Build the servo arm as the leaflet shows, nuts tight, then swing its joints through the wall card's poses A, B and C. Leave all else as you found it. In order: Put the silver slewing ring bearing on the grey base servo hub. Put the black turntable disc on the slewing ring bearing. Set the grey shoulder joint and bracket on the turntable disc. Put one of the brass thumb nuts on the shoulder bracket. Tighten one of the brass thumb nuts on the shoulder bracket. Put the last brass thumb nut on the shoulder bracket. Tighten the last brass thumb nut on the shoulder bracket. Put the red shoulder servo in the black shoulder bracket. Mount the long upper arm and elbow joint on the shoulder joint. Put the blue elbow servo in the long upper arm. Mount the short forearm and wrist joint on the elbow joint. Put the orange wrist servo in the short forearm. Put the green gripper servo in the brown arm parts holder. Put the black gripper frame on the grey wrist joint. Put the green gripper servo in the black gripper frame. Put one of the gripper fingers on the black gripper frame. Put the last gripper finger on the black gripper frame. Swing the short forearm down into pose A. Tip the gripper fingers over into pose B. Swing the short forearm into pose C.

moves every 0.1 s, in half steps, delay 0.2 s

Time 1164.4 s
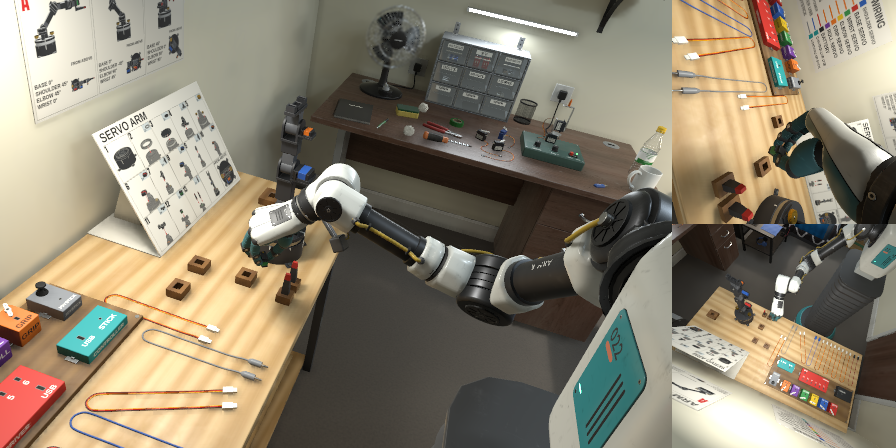C532 R489643450488594533405499470007t515534624i524555626m506557625r490542556l478542551e586619411

R492384535502522500500
R493386537500524500500
R496390542500524502500
R499390547501524502500
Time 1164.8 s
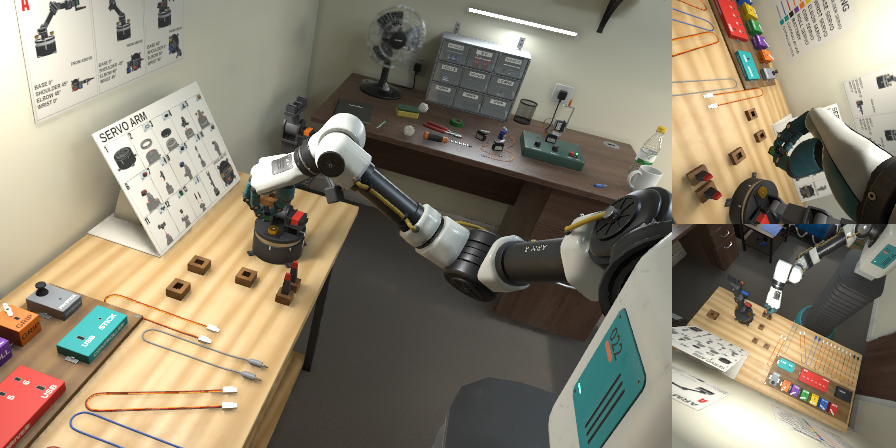C532 R488623457493594535401499484007t515534624i524555626m506557625r490542556l478542551e578611417

R502392554502524500500
R503396558502522500500
R506402563502522500500
R510406570502524500500
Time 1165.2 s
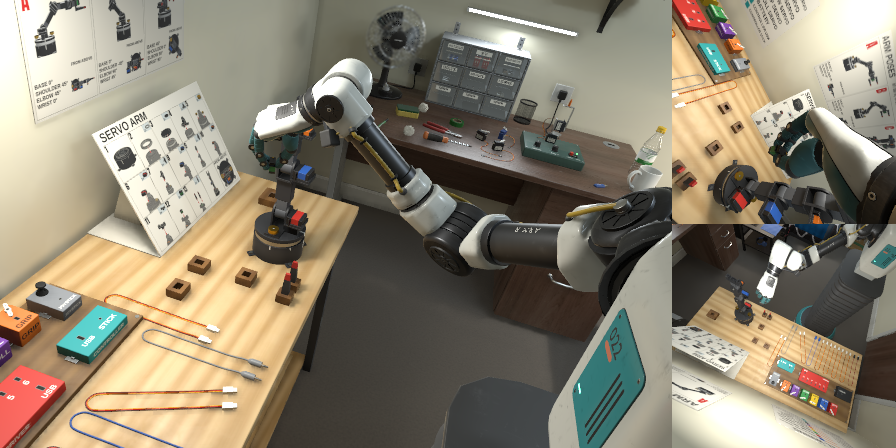C532 R488602468498594535400498500007t515534624i524555626m506557625r490542556l478542551e566601420

R514414577502524500500
R517422582501522502500
R520436581502520500500
R519452574502518500500
